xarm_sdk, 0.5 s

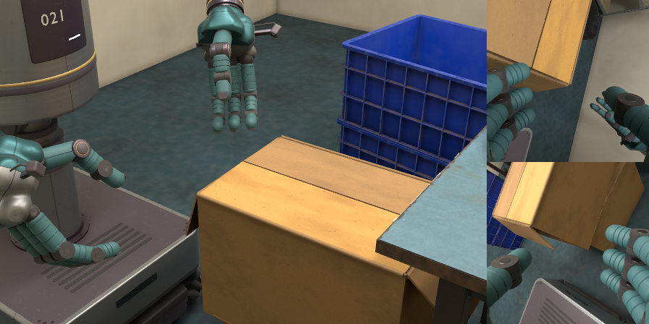R 513 -226 654, 41 71 -57, 35 -70 -62, 104, tips 0 -68 232, 37 64 235, 0 64 235, -37 64 235. L 508 142 723, 52 -63 -59, 25 -55 80, 104, tips 0 68 232, 37 -65 235, 0 -65 235, -37 -65 235. Camera 1294 -844 1294, -53 69 -49, 80 60 -1
right.set_servo_cartesian([512.8, -226.1, 653.7, -132.8, -32.3, -3.4])
right.set_gripper_position(438)
right.move_thumb(0.0, -67.7, 231.9)
right.move_index(36.8, 64.3, 234.6)
right.move_middle(0.0, 64.4, 234.8)
right.move_ring(-36.8, 64.2, 235.0)
left.set_servo_cartesian([507.7, 142.3, 723.3, 126.2, -7.4, 34.1])
left.set_gripper_position(439)
left.move_thumb(0.0, 67.7, 232.0)
left.move_index(36.8, -64.5, 234.6)
left.move_middle(0.0, -64.7, 234.5)
left.move_ring(-36.8, -64.5, 234.5)

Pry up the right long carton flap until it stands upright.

right.set_servo_cartesian([489.8, -255.1, 672.7, -132.7, -32.2, -3.1])
right.set_gripper_position(439)
right.move_thumb(0.0, -67.9, 231.9)
right.move_index(36.9, 63.9, 234.6)
right.move_middle(0.0, 64.1, 234.9)
right.move_ring(-36.9, 64.0, 235.1)
left.set_servo_cartesian([524.4, 80.7, 697.3, 127.7, 3.0, 46.7])
left.set_gripper_position(438)
left.move_thumb(0.0, 67.0, 231.9)
left.move_index(36.9, -64.6, 234.7)
left.move_middle(0.0, -64.8, 234.5)
left.move_ring(-36.9, -63.9, 234.8)
